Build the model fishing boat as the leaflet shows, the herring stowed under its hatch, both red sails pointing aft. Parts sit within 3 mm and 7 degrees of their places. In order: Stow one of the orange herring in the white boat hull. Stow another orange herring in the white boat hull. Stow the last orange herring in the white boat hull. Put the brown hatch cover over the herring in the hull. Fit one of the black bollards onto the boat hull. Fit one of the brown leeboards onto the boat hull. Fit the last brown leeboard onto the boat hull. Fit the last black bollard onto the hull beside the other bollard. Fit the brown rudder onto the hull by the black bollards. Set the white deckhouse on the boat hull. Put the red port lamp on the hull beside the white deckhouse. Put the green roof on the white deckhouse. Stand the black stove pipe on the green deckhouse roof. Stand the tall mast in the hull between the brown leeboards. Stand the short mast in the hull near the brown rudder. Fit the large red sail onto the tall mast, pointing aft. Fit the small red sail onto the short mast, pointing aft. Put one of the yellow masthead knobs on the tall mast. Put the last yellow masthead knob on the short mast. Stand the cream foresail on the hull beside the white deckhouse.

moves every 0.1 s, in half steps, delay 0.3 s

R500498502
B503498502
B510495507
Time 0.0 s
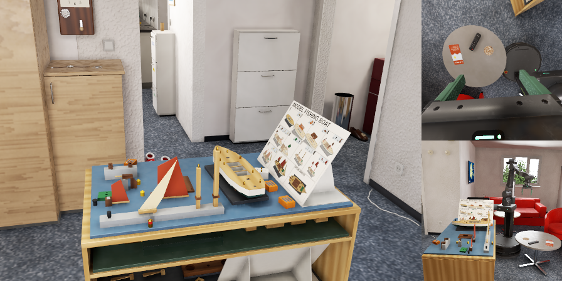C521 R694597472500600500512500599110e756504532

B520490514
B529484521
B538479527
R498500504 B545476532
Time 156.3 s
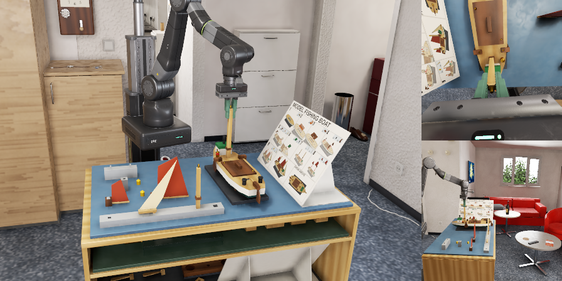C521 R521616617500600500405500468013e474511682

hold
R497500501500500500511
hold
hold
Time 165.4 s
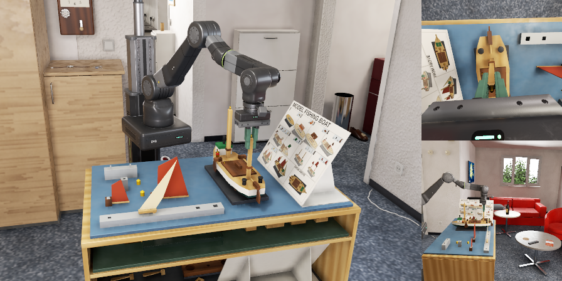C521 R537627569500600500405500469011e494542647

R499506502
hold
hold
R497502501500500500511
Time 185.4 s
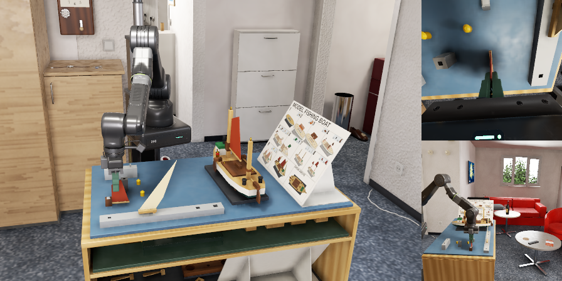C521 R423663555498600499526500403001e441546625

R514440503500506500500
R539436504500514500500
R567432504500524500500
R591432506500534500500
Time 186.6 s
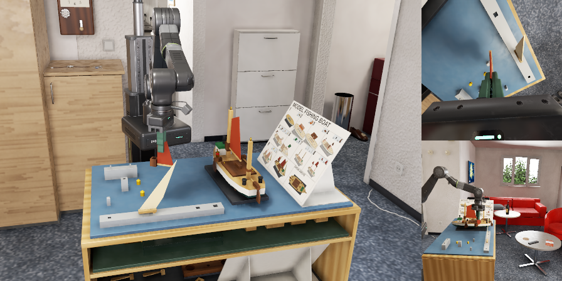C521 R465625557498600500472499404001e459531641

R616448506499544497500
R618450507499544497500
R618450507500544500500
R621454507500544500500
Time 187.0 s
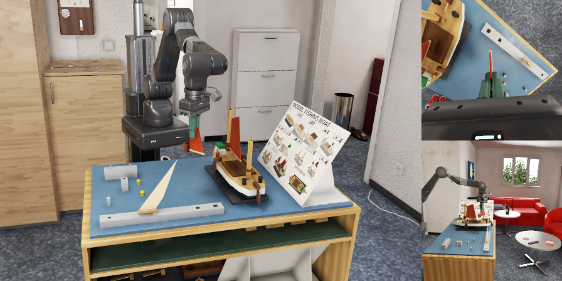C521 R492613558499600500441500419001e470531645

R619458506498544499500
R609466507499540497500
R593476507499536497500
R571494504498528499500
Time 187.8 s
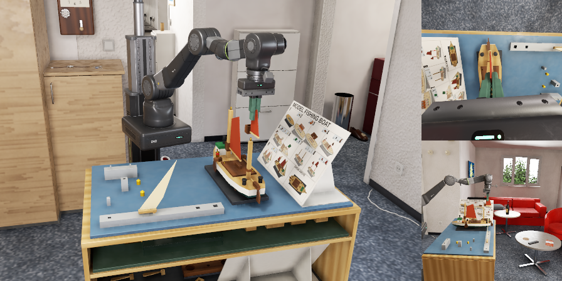C521 R538599560499600500406499466001e495548642

hold
hold
hold
hold
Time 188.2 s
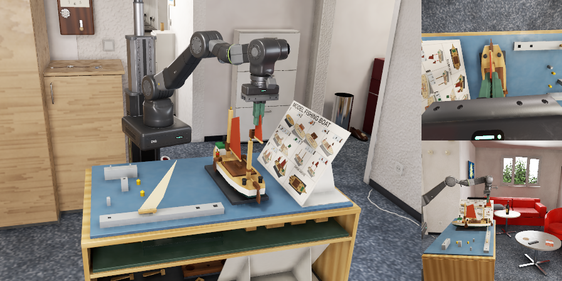C521 R540603560500600500405500469001e497550642

R497500501
hold
R495500501
R496498502
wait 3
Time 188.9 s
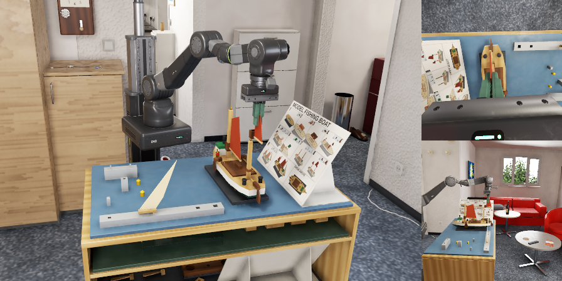C521 R540603560500600500405500468001e496550642

R497500505
R494500510
R495498513
R495498513
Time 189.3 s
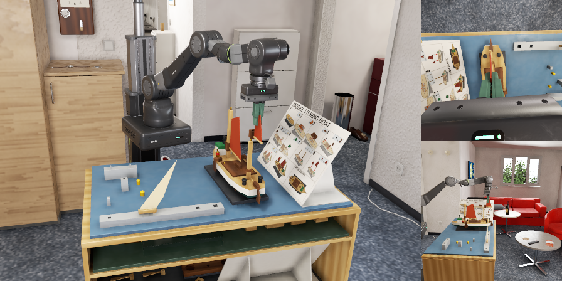C521 R540603560500600500405500468001e496550642

R496500511499500502500
R497500510
R496500507
R495504504
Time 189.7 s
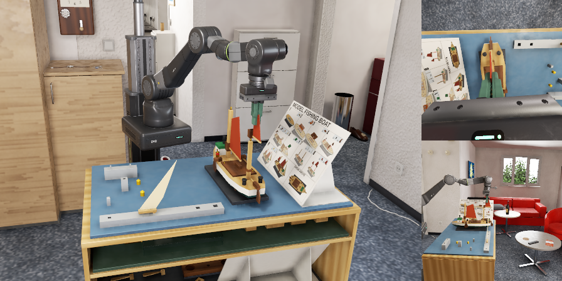C521 R539604562500600500405500468001e495547644

R496508502
R499508502
R499508502
R499510502
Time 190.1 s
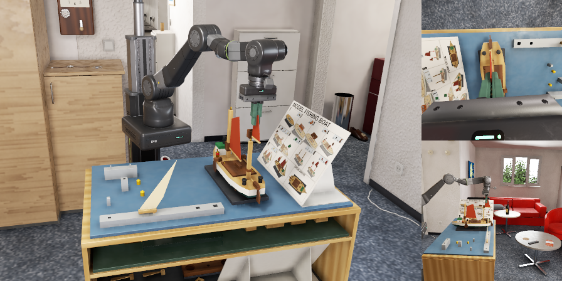C521 R539604563499600500405499468001e495545645

R497508501
R496508502
R496510502
R499510502
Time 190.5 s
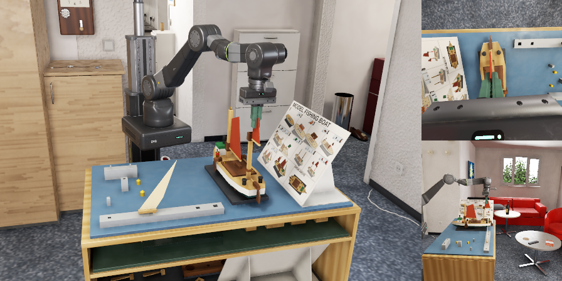C521 R539607563499600500405499468001e495545645

R499508502
R499508502
R499508502
R499506502
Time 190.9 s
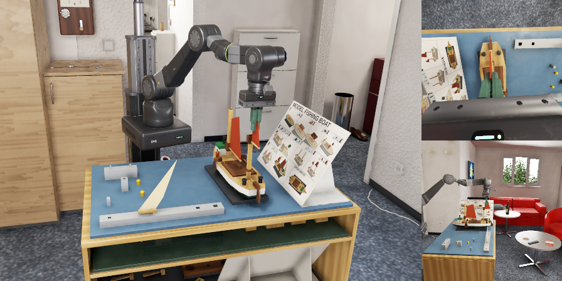C521 R539609563499600500405499468001e495545645

hold
hold
R497512501
R497528501
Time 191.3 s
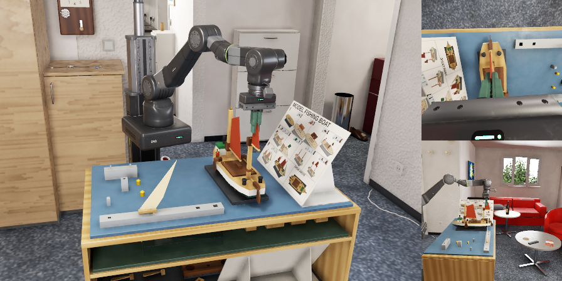C521 R539611563499600500405499468001e495545645

R496540502
R496546502
R497548501
R499550502
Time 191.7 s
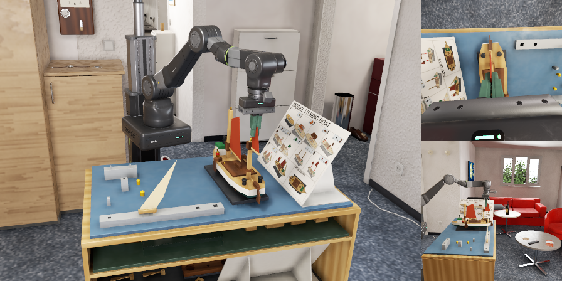C521 R539614563499600500405499468001e495546645

R499548502498500499500
R499544502
R496534502
R497522501
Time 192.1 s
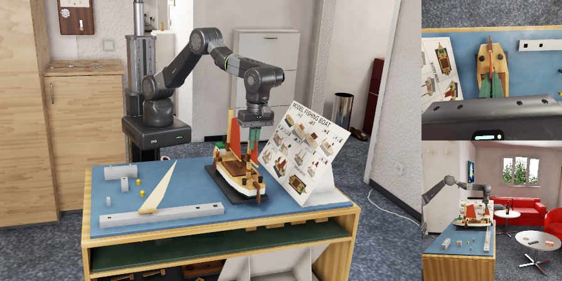C521 R539627563499600500405499468001e496548643

R497508501
hold
hold
R499498502
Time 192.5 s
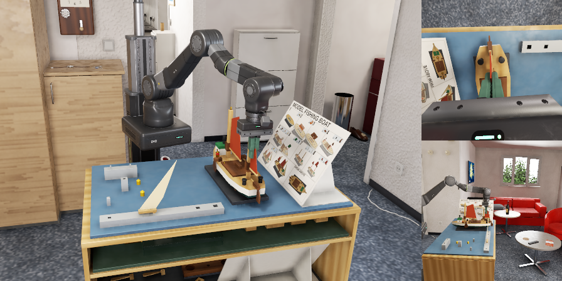C521 R538633563500600499405499468001e497549643

hold
hold
hold
R497498501500500500513
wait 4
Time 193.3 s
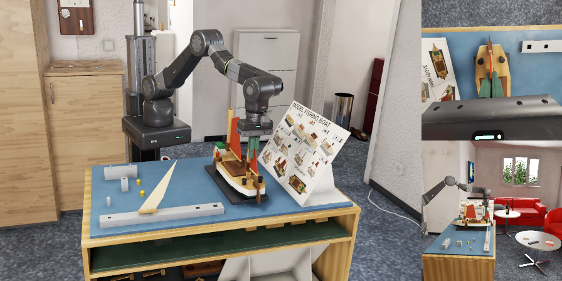C521 R538633563500600499405499468001e497549643

hold
R499492502
R499478502
R499458502
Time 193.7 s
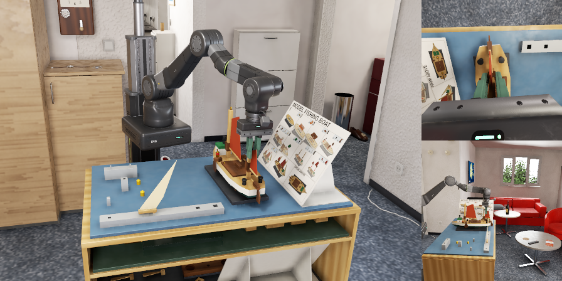C521 R538633563500600499405499468014e497549643

R499436502
R496426502500500500519
R494436503
R481454505501502498500
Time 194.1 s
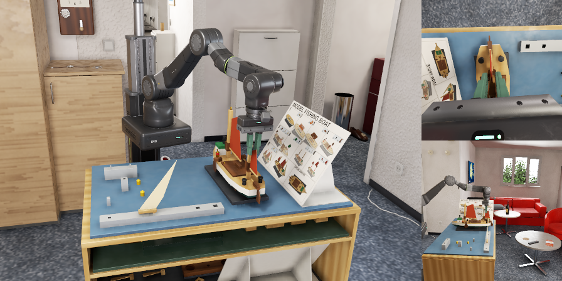C521 R538629563500600499405499468014e496548643

R455478514503502499500
R427498523503502502500
R403518530505502503500
R386530534508502502500
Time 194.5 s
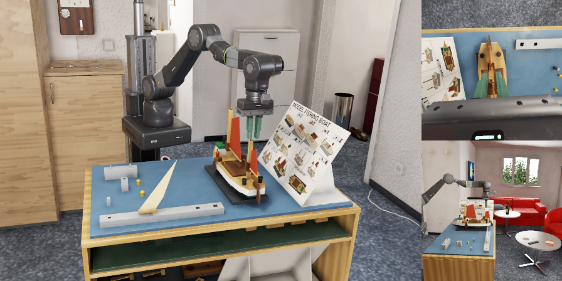C521 R537615564500600500405500469025e493544645

R381538536508502502500
R381542536508502502500
R383546535508502502500
R383548535505502503500
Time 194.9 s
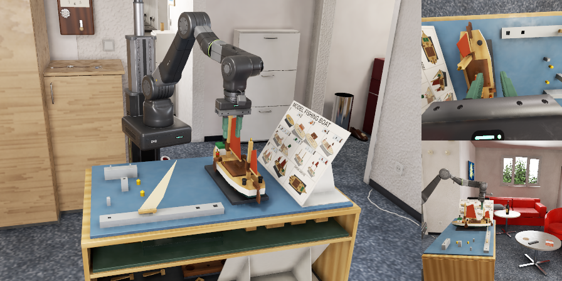C521 R520618569499600503405500470033e483533649

R383550535505502503500
R386550534507502504500
R386554534508502502500
R388556535506502501500
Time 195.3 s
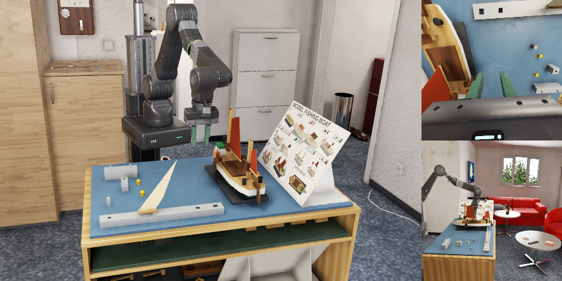C521 R490629577498600509404500472033e471526651

R389558533505502503500
R392560533507500504500
R397564531505500503500
R410564529503502502500
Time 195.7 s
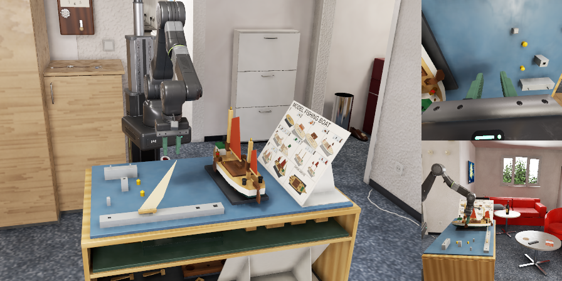C521 R465642585497599514404501474033e461525648

R429560524503502502500
R452552516503500502500
R477540508
R495526504
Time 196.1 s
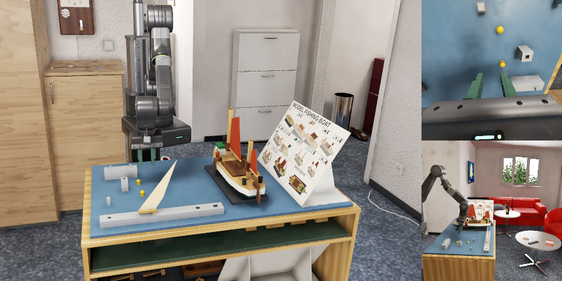C521 R444654590496598518403500474033e452529641

R501512503
hold
hold
hold
